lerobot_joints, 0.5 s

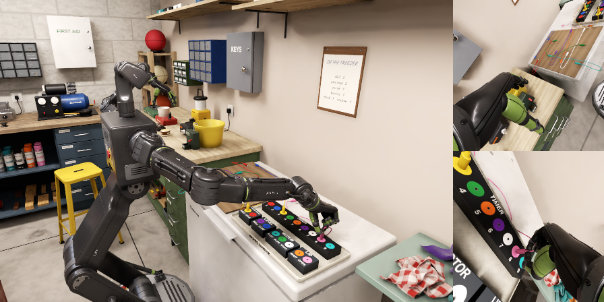R joints 67 78 -74 67 90 -40 -35, 515 -630 76, 9 -35 -93, 96 27 0, 0, tips 18 36 107, 19 53 108, 6 44 74, -10 40 66, -21 39 59. L joints 97 94 -47 111 114 -99 -2, 300 399 367, -1 0 -100, -87 49 1, 96, tips 15 12 123, 21 -106 124, 4 -106 125, -13 -107 122, -28 -104 102. Torso joints 428. Base. Camera -200 -1198 686, 46 82 -34, 87 -49 0
{"right_j1.pos": 66.8, "right_j2.pos": 78.1, "right_j3.pos": -74.4, "right_j4.pos": 66.9, "right_j5.pos": 90.0, "right_j6.pos": -40.0, "right_j7.pos": -35.1, "right_grip.pos": 0, "right_thumb_x.pos": 17.5, "right_thumb_y.pos": 35.5, "right_thumb_z.pos": 106.6, "right_index_x.pos": 19.4, "right_index_y.pos": 52.9, "right_index_z.pos": 108.2, "right_middle_x.pos": 6.0, "right_middle_y.pos": 43.6, "right_middle_z.pos": 74.1, "right_ring_x.pos": -10.0, "right_ring_y.pos": 40.3, "right_ring_z.pos": 65.9, "right_little_x.pos": -21.2, "right_little_y.pos": 38.9, "right_little_z.pos": 59.4, "left_j1.pos": 97.3, "left_j2.pos": 93.8, "left_j3.pos": -47.4, "left_j4.pos": 111.3, "left_j5.pos": 114.4, "left_j6.pos": -99.2, "left_j7.pos": -1.8, "left_grip.pos": 100, "left_thumb_x.pos": 15.1, "left_thumb_y.pos": 12.0, "left_thumb_z.pos": 123.1, "left_index_x.pos": 21.1, "left_index_y.pos": -105.7, "left_index_z.pos": 124.2, "left_middle_x.pos": 4.0, "left_middle_y.pos": -106.2, "left_middle_z.pos": 125.3, "left_ring_x.pos": -12.5, "left_ring_y.pos": -106.9, "left_ring_z.pos": 121.5, "left_little_x.pos": -28.1, "left_little_y.pos": -104.4, "left_little_z.pos": 102.2, "t1.pos": 427.8, "forward.pos": 0.0, "left.pos": 0.0, "turn_left.pos": 0.0}

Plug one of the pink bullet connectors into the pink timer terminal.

{"right_j1.pos": 63.6, "right_j2.pos": 76.5, "right_j3.pos": -74.7, "right_j4.pos": 64.5, "right_j5.pos": 92.5, "right_j6.pos": -36.6, "right_j7.pos": -37.7, "right_grip.pos": 0, "right_thumb_x.pos": 18.3, "right_thumb_y.pos": 41.8, "right_thumb_z.pos": 103.0, "right_index_x.pos": 20.2, "right_index_y.pos": 47.6, "right_index_z.pos": 105.6, "right_middle_x.pos": 6.1, "right_middle_y.pos": 43.8, "right_middle_z.pos": 69.4, "right_ring_x.pos": -10.0, "right_ring_y.pos": 40.4, "right_ring_z.pos": 61.3, "right_little_x.pos": -20.4, "right_little_y.pos": 39.9, "right_little_z.pos": 56.4, "left_j1.pos": 97.3, "left_j2.pos": 93.4, "left_j3.pos": -47.3, "left_j4.pos": 111.3, "left_j5.pos": 114.2, "left_j6.pos": -99.4, "left_j7.pos": -1.4, "left_grip.pos": 100, "left_thumb_x.pos": 15.1, "left_thumb_y.pos": 12.0, "left_thumb_z.pos": 123.1, "left_index_x.pos": 21.1, "left_index_y.pos": -105.6, "left_index_z.pos": 124.2, "left_middle_x.pos": 4.0, "left_middle_y.pos": -106.2, "left_middle_z.pos": 125.3, "left_ring_x.pos": -12.5, "left_ring_y.pos": -106.9, "left_ring_z.pos": 121.5, "left_little_x.pos": -28.1, "left_little_y.pos": -104.4, "left_little_z.pos": 102.2, "t1.pos": 427.6, "forward.pos": 0.0, "left.pos": 0.0, "turn_left.pos": 0.0}
